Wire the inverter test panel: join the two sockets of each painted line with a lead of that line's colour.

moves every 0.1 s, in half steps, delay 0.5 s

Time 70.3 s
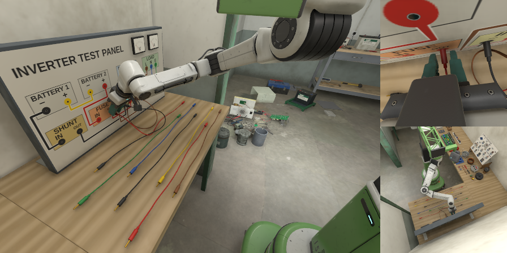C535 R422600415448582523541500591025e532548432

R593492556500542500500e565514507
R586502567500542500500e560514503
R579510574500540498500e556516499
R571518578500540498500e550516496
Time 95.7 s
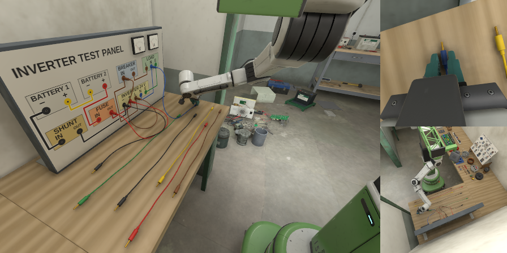C535 R516628493528582550587500451019e575556432

hold
hold
hold
hold
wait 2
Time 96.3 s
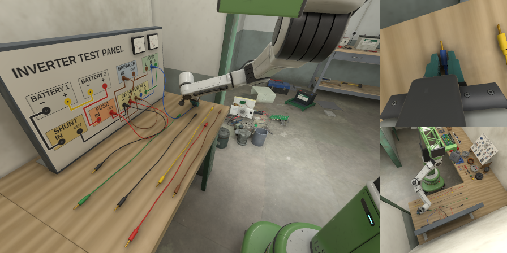C535 R516629494528582550587500451019e574557432

hold
R500500498
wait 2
R500500500
R500498500
R500484500e505488508
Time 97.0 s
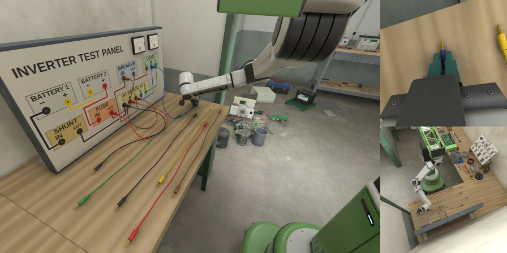C535 R516629493528582550587500451010e574557432

R498468500500498500500e509480511
R490454495500486500500e517476511
R475446486500474500500e521472510
R462442481500466500500e519466512
R452442480500462500500e513464515
R446440479500462500500e507464515
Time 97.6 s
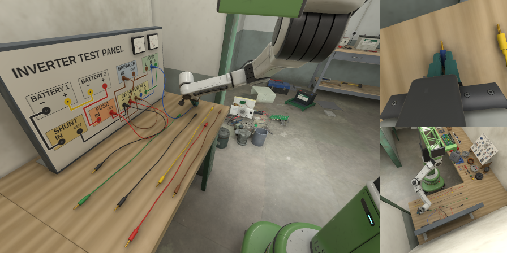C535 R516627493528582550587500451010e575555433

R444440479500462500500e501464516
R440442479500462500500e497464514
R440446477500460500500e495462514
R438448477500460500500e491462515
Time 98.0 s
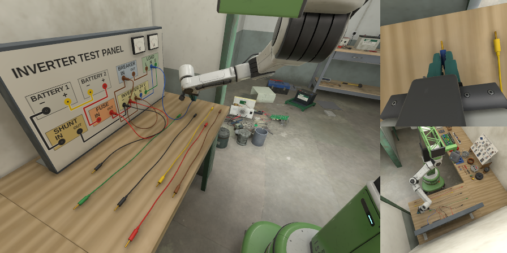C535 R510616490518582555595500469010e579548436

R438452477500462500500e489464513
R438458475500462500500e487468511
R437462473500462500500e483468511
R436468473500462500500
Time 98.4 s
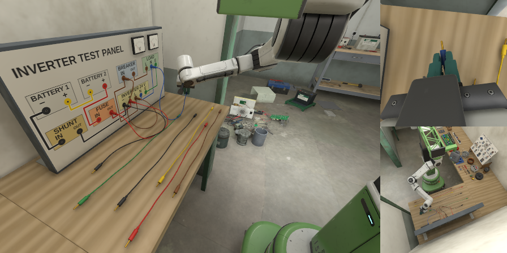C535 R497603486502582558600500497010e579540439

R436472473498462500500
R439480471498460500500
R439490469500460500500
R441500469500462502500e478490504
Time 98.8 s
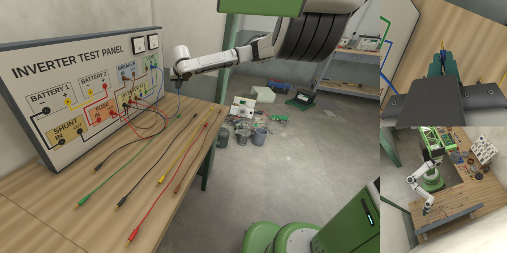C535 R484594481486582556597499525010e576533442

R441506467500462502500e476490504
R445518467500462500500e476498502
R447528466500460500500e474508500
R449538466500460500500e474508500
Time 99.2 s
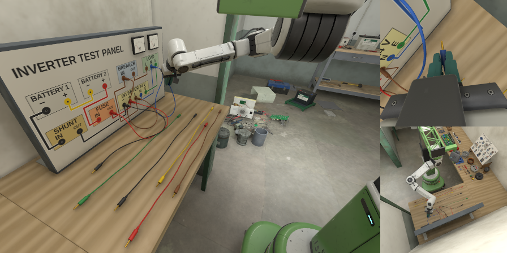C535 R471589475471582549586499552010e572529443

R455546470500462500500
R464544477500468500500
R477536484498476500500
R485524493500482500500
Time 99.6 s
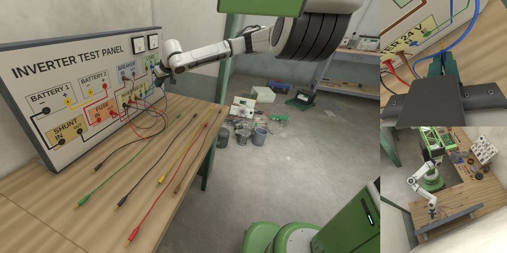C535 R458592468458582539568499573010e566528444

R492514499500488500500
hold
hold
hold
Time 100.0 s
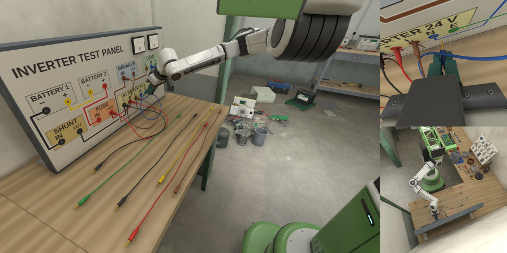C535 R450601462450582527547499588010e561531443

R494498503500498500500
R486496505
R482496506
R481498508
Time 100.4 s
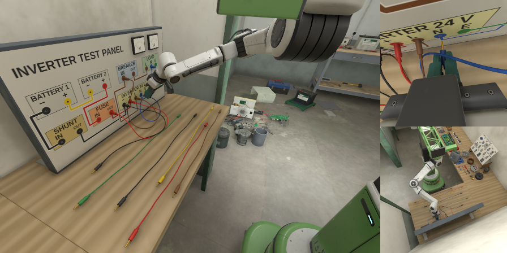C535 R448603462448582523540500591010e561531443

R483500508e478492500
R483500508
R483500508500500502500
R485498507502500504500
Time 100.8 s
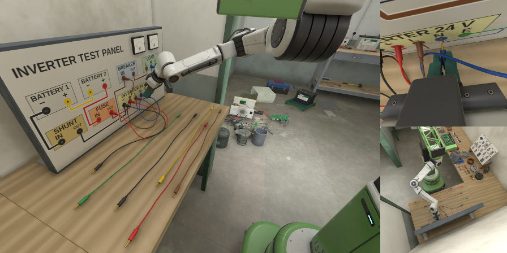C535 R446603462448582523540500592010e558530443

R483498508
R481498508503500506500
hold
hold
